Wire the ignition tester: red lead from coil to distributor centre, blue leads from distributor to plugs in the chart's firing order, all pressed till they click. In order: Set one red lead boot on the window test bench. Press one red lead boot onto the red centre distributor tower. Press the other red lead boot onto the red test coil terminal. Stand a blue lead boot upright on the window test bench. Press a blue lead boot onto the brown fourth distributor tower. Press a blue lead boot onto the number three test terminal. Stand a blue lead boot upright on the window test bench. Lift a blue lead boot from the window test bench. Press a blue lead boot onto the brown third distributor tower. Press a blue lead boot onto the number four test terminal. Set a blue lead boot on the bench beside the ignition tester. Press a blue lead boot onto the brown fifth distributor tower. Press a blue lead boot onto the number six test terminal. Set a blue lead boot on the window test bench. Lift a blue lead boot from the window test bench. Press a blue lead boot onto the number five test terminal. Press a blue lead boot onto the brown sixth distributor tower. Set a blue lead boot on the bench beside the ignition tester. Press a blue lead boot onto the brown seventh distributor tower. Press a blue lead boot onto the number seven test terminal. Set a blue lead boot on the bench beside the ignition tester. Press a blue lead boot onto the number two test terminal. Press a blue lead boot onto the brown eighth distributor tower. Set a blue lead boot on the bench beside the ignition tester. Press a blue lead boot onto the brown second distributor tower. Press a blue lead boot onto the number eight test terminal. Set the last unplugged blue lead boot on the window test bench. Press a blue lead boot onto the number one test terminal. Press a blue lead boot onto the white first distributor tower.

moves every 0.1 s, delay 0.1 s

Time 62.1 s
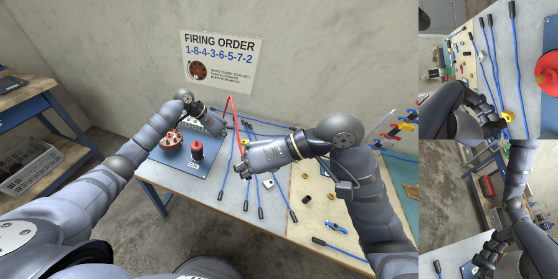C548 R524601308481591537404491473011t514534624i523559625m506560625r490544556l478542551e596608257 L506617375546570554440480577008t516468625i524445626m506443626r490457556l478458551e429600309

R505543528516496500500 L483479531505502491500
R506544527515495501500t504522492 L484483528505500492500
R505543528513494501500 L485485525504497494500
R503544528512494501500 L486488522502495496500
R502545528510493501500 L487490520500493498500
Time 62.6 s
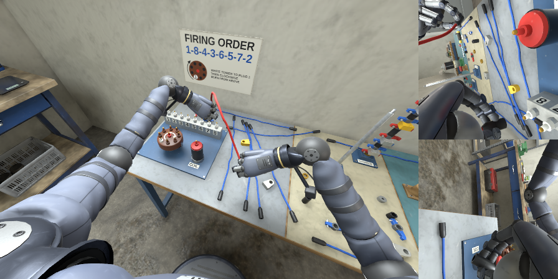C548 R526622323475580554407496463011t514534624i523559625m506560625r490544556l478542551e595615246 L499609388552561560436483574008t516468625i524445626m506443626r490457556l478458551e428595312

R501546526508493501500e486510498 L488493517499492500500
R500546523506494501500 L488494515499490501500
R500542517505496500500 L489496513498490500500
R500536512504497500500 L492496511498492500500
R500527508502498500500 L494497508499494500500
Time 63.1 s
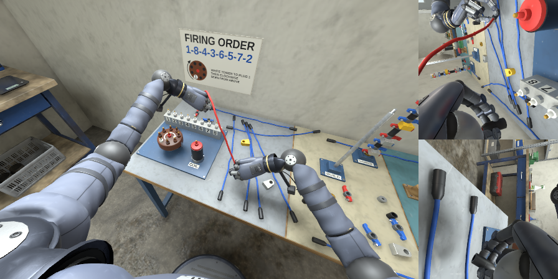C548 R527645334469574560411499454011t514534624i523559625m506560625r490544556l478542551e588619246 L493606396542563565424485564008t516468625i524445626m506443626r490457556l478458551e427592314

R500519504501499500500 L496497505500495500500
R501511501
L499497501499499500500
hold
hold
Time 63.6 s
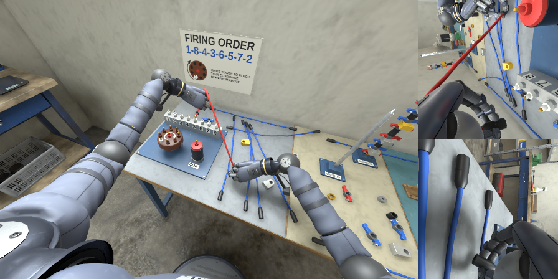C548 R526650336468573561412500453011t513534624i523559625m505560625r490544556l478542551e587619247 L492606398538563568422483560008t516468625i524445625m506443626r490457556l478458551e427592314

R500500500500500500500
hold
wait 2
R500500500500500500500 L500498500
Rt506523491
hold
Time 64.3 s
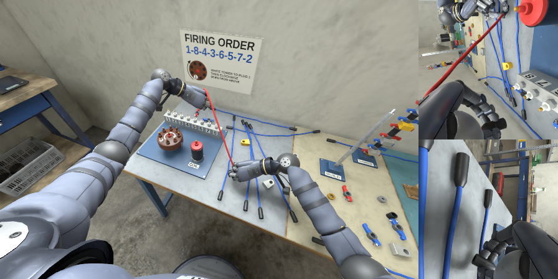C548 R526650336467572561412500453011t514534624i523559625m505560625r490544556l478542551e586619247 L492606398538563568422483560008t516468625i524445625m506443626r490457556l478458551e427592314

hold
Rt505521493m500491497
Rt502510497i499494498m500496498
Rt500499500i500501500m499500500
Rt500499500i500502500m500502500
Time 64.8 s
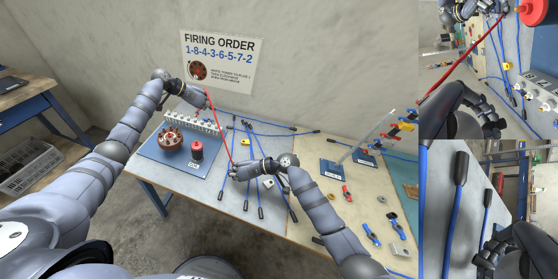C548 R526650336467572561412500453012t514533625i523559625m505560625r490544556l478542551e586619247 L492606398539563568422484560008t516468625i524445625m506443626r490457556l478458551e427592314

Rt501498500i500503500m500503500
Rt501497500i500504500m500504500
Rt501491500i500509501m500509500r500498502l500499502
Rt501484499i500517500m501516500r500499504
Rt501482499i501518500m501517500r500498507l501498505
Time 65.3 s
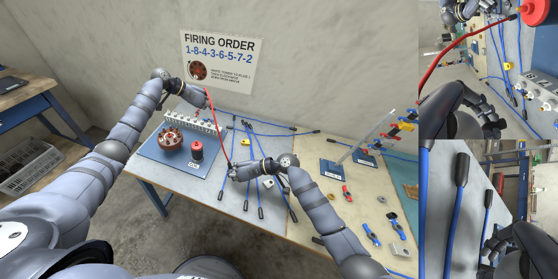C548 R526650336468572561412500453026t514526625i523567625m505568625r490542557l478542552e587619247 L492606398539563567422485560008t516468625i524446625m506443626r490457556l478458551e427592314

Ri501512500r500500504l501497504
Rt500494500r500499502l501498505
Rr500500502l501499504
Rl500500503
Rr500500502
